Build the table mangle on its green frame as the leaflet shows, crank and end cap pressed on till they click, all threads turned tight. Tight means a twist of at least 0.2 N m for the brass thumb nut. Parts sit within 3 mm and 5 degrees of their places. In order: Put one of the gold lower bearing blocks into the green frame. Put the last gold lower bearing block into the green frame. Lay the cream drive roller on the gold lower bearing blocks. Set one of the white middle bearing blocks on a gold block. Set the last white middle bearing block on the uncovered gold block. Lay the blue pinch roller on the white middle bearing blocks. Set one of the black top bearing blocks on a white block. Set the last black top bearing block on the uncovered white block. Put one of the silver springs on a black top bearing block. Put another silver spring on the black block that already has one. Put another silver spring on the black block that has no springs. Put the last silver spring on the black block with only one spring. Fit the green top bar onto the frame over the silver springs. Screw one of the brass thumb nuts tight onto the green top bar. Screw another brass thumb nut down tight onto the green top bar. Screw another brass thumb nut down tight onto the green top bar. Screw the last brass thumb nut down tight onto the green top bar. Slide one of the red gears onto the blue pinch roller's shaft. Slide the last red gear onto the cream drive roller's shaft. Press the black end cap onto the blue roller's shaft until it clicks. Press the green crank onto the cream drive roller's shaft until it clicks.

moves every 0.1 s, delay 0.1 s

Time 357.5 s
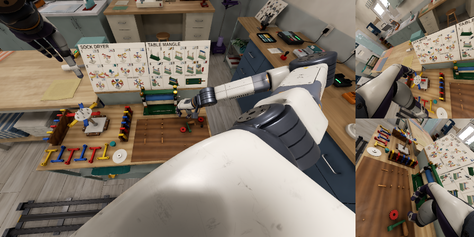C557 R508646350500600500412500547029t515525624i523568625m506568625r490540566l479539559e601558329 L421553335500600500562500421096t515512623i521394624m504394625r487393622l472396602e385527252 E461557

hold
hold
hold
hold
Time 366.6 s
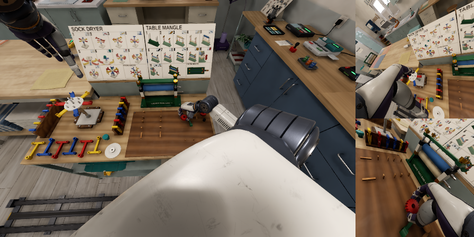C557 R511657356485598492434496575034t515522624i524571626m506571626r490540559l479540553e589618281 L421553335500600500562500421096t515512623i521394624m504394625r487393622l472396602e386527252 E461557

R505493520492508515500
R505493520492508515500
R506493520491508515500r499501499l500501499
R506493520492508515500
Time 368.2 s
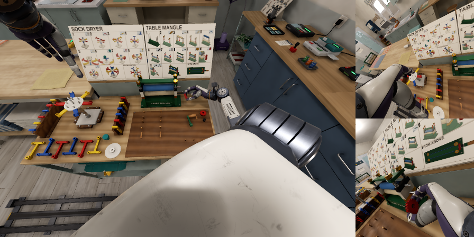C557 R517644390409538482482501598034t515522625i524571625m506571626r490543556l478542551e574625293 L421553335500600500562500421096t515512623i521394624m504394625r487393622l472396602e386527252 E461557

R504495518492508515500
R503494518492508515500
R502495518492508514500
R501495518492508514500
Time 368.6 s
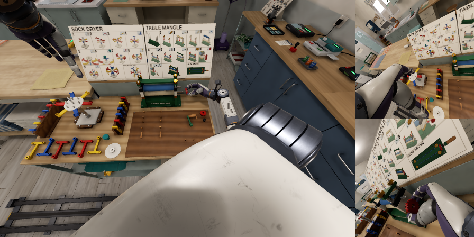C557 R518641397402517489491509599034t515522625i524571625m506571626r490543556l478542551e569626296 L421553335500600500562500421096t515512623i521394624m504394625r487393622l472396602e386527252 E461557

R498495516492507513500
R489497510494505509500
R482499504497503504500
R486499501
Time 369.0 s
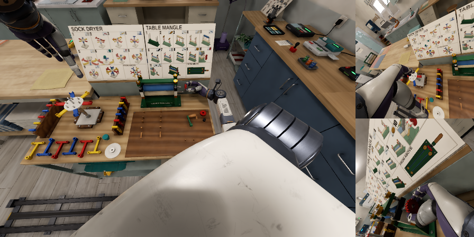C557 R515639403400501497497518598034t515522625i524571625m506571626r490543556l478542551e563627298 L421553335500600500562500421096t515512623i521394624m504394625r487393622l472396602e386527252 E461557

R494499500
hold
hold
R501500500500500501500
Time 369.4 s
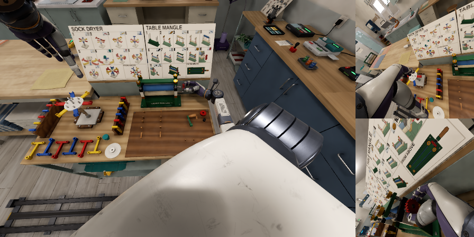C557 R513639403400501497498518598034t515522625i524571625m506571626r490543556l478542551e562627298 L421553335500600500562500421096t515512623i521394624m504394625r487393622l472396602e386527252 E461557

R500500500
R497500500
R493500499500499499500
R491499499
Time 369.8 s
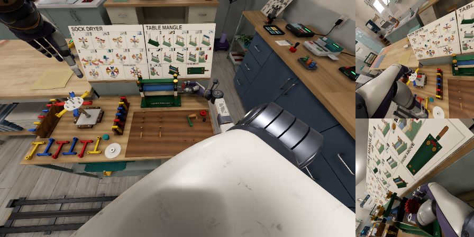C557 R512639403400500497497518598034t515522625i524571625m506571626r490543556l478542551e561628298 L421553335500600500562500421096t515512623i521394624m504394625r487393622l472396602e386527252 E461557

R491499500
R493499500
R496500500
hold
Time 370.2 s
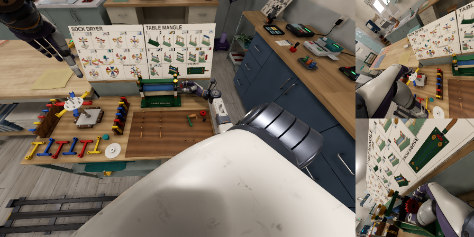C557 R509639403400501497497518598034t515522625i524571625m506571626r490543556l478542551e560628299 L421553335500600500562500421096t515512623i521394624m504394625r487393622l472396602e386527252 E461557

hold
hold
R495500499
R490499499
R488499499
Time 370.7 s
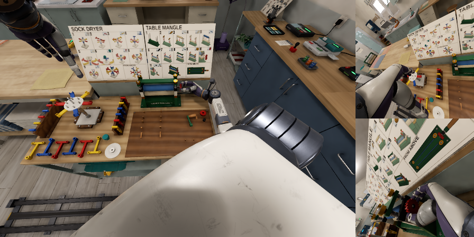C557 R507639402400501497497518598034t515522625i524571625m506571626r490543556l478542551e560628298 L421553335500600500562500421096t515512623i521394624m504394625r487393622l472396602e386527252 E461557

R490500500i498492498m501491497
R494500500
hold
hold
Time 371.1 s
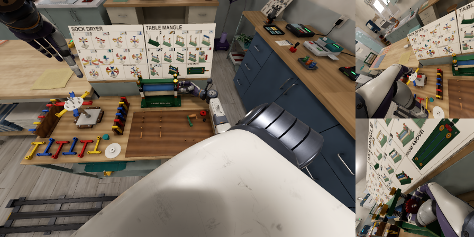C557 R504639403400501497497518598034t515521625i523570625m507571625r490543556l478542551e558628298 L421553335500600500562500421096t515512623i521394624m504394625r487393622l472396602e386527252 E461557

hold
Rt500508499i500496500m500496499
Rt500501500i500500501m500499500
Rt500498500i500502500m500502500
Rt500496500i500504500m500504500
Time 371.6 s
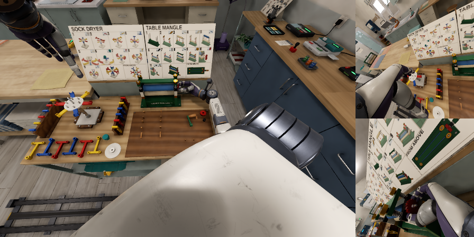C557 R504639403400501497497518598036t515520625i523571626m507571626r490543556l478542551e558628298 L421553335500600500562500421096t515512623i521394624m504394625r487393622l472396602e386527252 E461557

Rt500493499i500508499m500509499r500499502l500499501
Rr500496503l501497503
Rt500497500m500505500r500499505l500499504
Rm500501500r500499504l501497504
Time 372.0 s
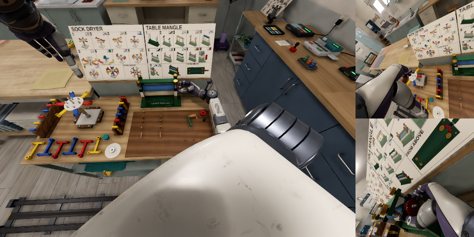C557 R504639403400501497497518598051t515513624i523579625m507580625r490540559l478540553e558628298 L421553335500600500562500421096t515512623i521394624m504394625r487393622l472396602e386527252 E461557

R508501500r500502505l500499506
R521501500r500499505
R530502498502499496500r500499504
R529503494505496490500
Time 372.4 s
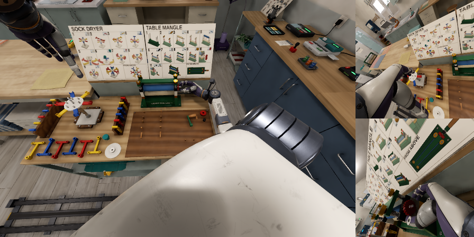C557 R510639402400501497497517598051t515514625i523579625m507580625r490541564l478539559e560628298 L421553335500600500562500421096t515512623i521394624m504394625r487393622l472396602e386527252 E461557

R524505491506494485500r500500501
R518506489507494483500
R513506488507493483500
R512506488507493482500
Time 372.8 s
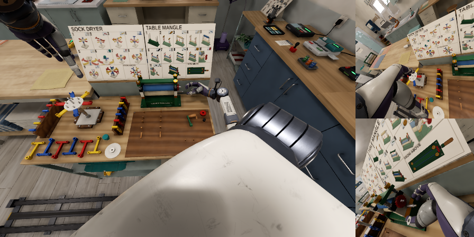C557 R519642398403523490492510599051t515514625i523579625m507580625r490540566l478539559e569625297 L421553335500600500562500421096t515512623i521394624m504394625r487393622l472396602e386527252 E461557

R512506488508493482500
R512507487508493483500
R512507487507493483500
R512507487507494483500
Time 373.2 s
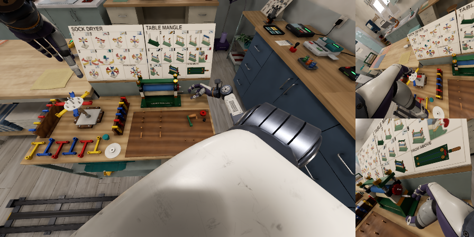C557 R524646392414548484484502599051t515514625i523579625m507580625r490540566l478539559e578622295 L421553335500600500562500421096t515512623i521394624m504394625r487393622l472396602e386527252 E461557

R512506488507494483500
R511507488507494483500
R511507488507493482500
R511507487507493482500
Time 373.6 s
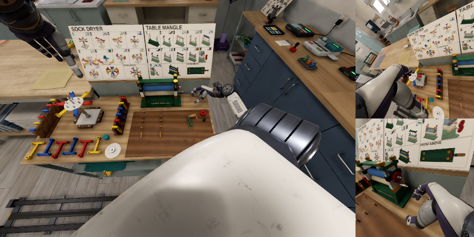C557 R530650386433573483473498596051t515514625i523579625m507580625r490540566l478539559e587617292 L421553335500600500562500421096t515512623i521394624m504394625r487393622l472396602e386527252 E461557

R511507487507493483500
R511508487507494483500
R511507487508494483500
R511507487507493483500
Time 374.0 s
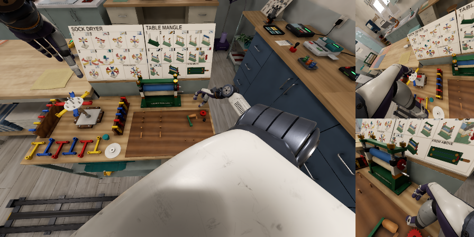C557 R536654381456589487464496593051t515514625i523579625m507580625r490540566l478539559e594613288 L421553335500600500562500421096t515512623i521394624m504394625r487393622l472396602e386527252 E461557

R510508486507493483500
R510509486507493482500
R510509486507494482500
R511508487507494483500
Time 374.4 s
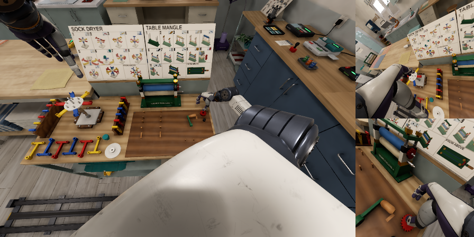C557 R541657376478597492455497589051t515514625i523579625m507580625r490540566l478539559e598611285 L421553335500600500562500421096t515512623i521394624m504394625r487393622l472396602e386527252 E461557

R509507488506494485500
R507506490505495488500
R504504494503497493500
R502502498501499497500
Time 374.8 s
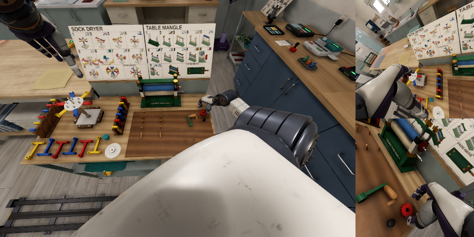C557 R545660372498600499448500585051t515514625i523579625m507580625r490540566l478539559e600608282 L421553335500600500562500421096t515512623i521394624m504394625r487393622l472396602e386527252 E461557

hold
R500500500
hold
R500505500t500498499i500502500m499501500
R500514500
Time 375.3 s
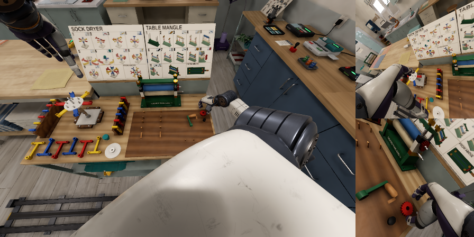C557 R545660371500600500447500585051t515514625i523579625m507580625r490540566l478539559e601608281 L421553335500600500562500421096t515512623i521394624m504394625r487393622l472396602e386527252 E461557

R500520500t500499500
R500520500m500501500
R501515501
R500507500
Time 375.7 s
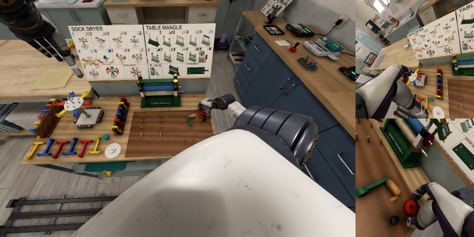C557 R545667371500600500447500585054t514512624i523581625m506581625r490540566l478539559e599610281 L421553335500600500562500421096t515512623i521394624m504394625r487393622l472396602e386527252 E461557

hold
hold
R500500500
Rt501505500i500495500m500495500
hold
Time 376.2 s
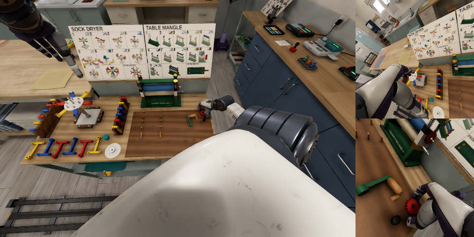C557 R545669371500600500447500585054t514513624i523581625m506581625r490540566l478539559e598611281 L421553335500600500562500421096t515512623i521394624m504394625r487393622l472396602e386527252 E461557

Ri500495500
Rt500504500i500495500m500496500
Rt500504500m500496500
Rt500504500i500496500m500496500
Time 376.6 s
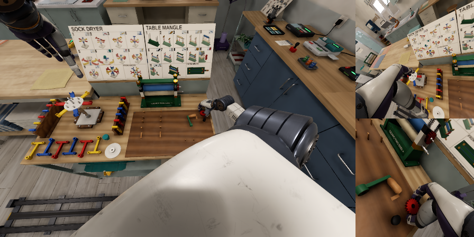C557 R545669371500600500447500585043t515517625i523576625m506576625r490540566l478539559e598611281 L421553335500600500562500421096t515512623i521394624m504394625r487393622l472396602e386527252 E461557

Rt500504500i500496500m500496500
Rt500505499m500496500
Rt500500499i500501500m500496500
Rt500505499i500499500m500499500
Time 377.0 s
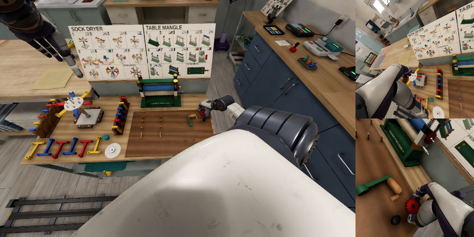C557 R545669371500600500447500585036t515520625i524572625m506571625r490540566l478539559e598611281 L421553335500600500562500421096t515512623i521394624m504394625r487393622l472396602e386527252 E461557

Rt501513498i499495499m500496499r500500498l501500498
Rt501516497i499493499m500495498r500500497
R500493500t501512498i500495499l501501497
R500481501t500513498i500493499m500494498r500500497
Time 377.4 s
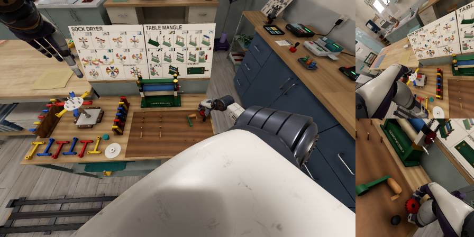C557 R545669371500600500447500585035t516522624i523572625m506571625r490540564l479539558e598611281 L421553335500600500562500421096t515512623i521394624m504394625r487393622l472396602e386527252 E461557

R499474504498501504500r500500497l501501498
R497476507496503509500l500500498
R495483510494505513500t501513497r500500497l500500498
R494490513493506516500
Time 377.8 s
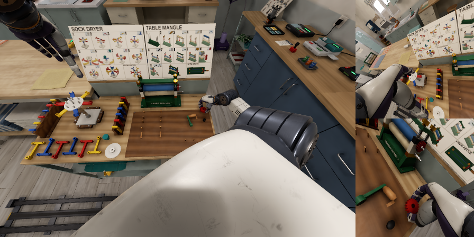C557 R544658374488599495451498587034t515522624i524572625m506571625r490540560l479540555e600608283 L421553335500600500562500421096t515512623i521394624m504394625r487393622l472396602e386527253 E461557

R494495514493506517500r500501497l500501498
R494496514493506517500e489509506
R493497513493507516500e487510506
R493497512493507516500r499501498l500501498
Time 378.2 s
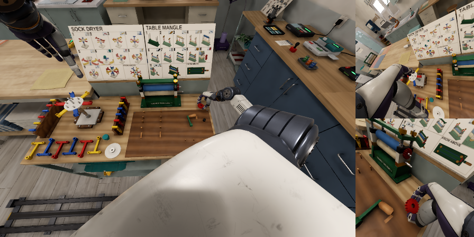C557 R540656379464592488460496592034t515522624i524572625m506571625r490541558l479541553e596611287 L421553335500600500562500421096t515512623i521394624m504394625r487393622l472396602e386527252 E461557

R494498512494506517500
R494498513494506517500
R493498513493506517500r500502499
R493497512493506516500
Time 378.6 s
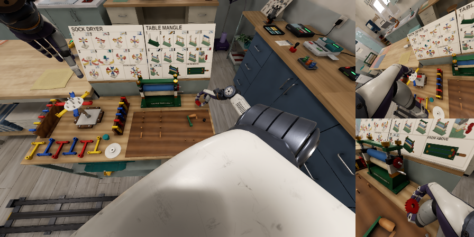C557 R536655385441579484469497595034t515522624i524572625m506571625r490542556l478542551e591615290 L421554335500600500562500421096t515512623i521394624m504394625r487393622l472396602e386527252 E461557

R493498512493507516500
R493498512493507516500
R493498512493506516500
R493498513494506517500
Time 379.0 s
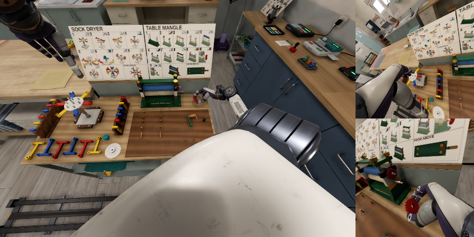C557 R533654389424563483478500598034t515522624i524572625m506571625r490543556l478542551e586618292 L421554335500600500562500421096t515512623i521394624m504394625r487393622l472396602e386527252 E461557

R493499512493506517500
R492499511493506516500
R492498512493507516500
R492498512493507517500
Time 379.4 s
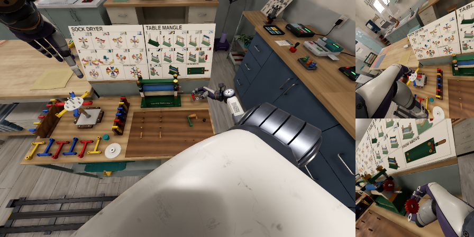C557 R529652395409538486487505599034t515522624i524572625m506571625r490543556l478542551e576622297 L421554335500600500562500421096t515512623i521394624m504394625r487393622l472396602e386527252 E461557

R492498512493506516500
R492499511493506516500
R491499511493506516500
R488499511494506516500
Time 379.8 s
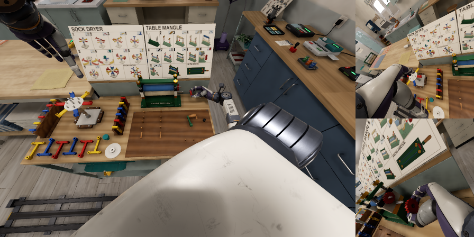C557 R526651400402517491493512599034t515522624i524572625m506571625r490543556l478542551e570624300 L421554335500600500562500421096t515512623i521394624m504394625r487393622l472396602e386527252 E461557

R484498509495505513500
R479499504497503508500
R481499501
R489500500
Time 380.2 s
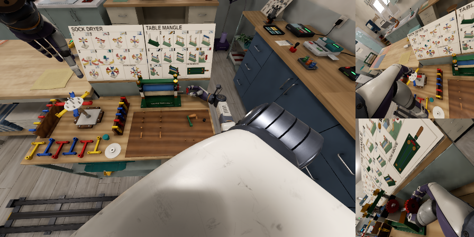C557 R518650403400500497497517598034t515522624i524572625m506571625r490543556l478542551e561626301 L421554335500600500562500421096t515512623i521394624m504394625r487393622l472396602e386527252 E461557

R498500500500501500500
Rt502513498
R501500500
R498500500
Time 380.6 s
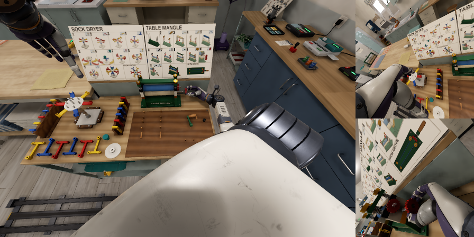C557 R517649403400500497497517598034t516522624i524572625m506571625r490543556l478542551e561627301 L421554335500600500562500421096t515512623i521394624m504394625r487393622l472396602e386527252 E461557

R494501499499499501500
R491501499
R490501500500500501500
R493500500
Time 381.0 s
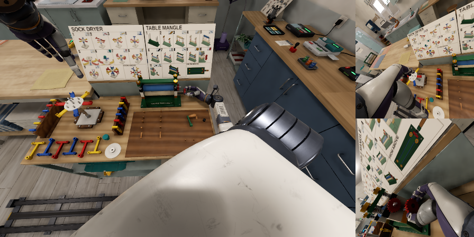C557 R515650403400499497496518598034t516522625i524572625m506571625r490543556l478542551e560627301 L421554335500600500562500421096t515512623i521394624m504394625r487393622l472396602e386527252 E461557

hold
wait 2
R500500500
R499500500
R493500500
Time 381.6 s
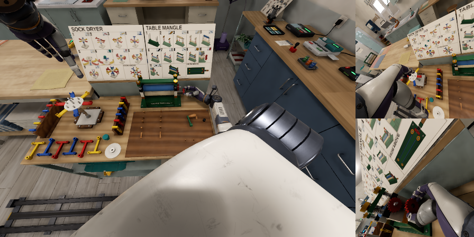C557 R513650403400499497497518598034t516522625i524572625m506571625r490543556l478542551e558627301 L421554335500600500562500421096t515512623i521394624m504394625r487393622l472396602e386527252 E461557

R487500499
R484500499
R484500499
R485499500
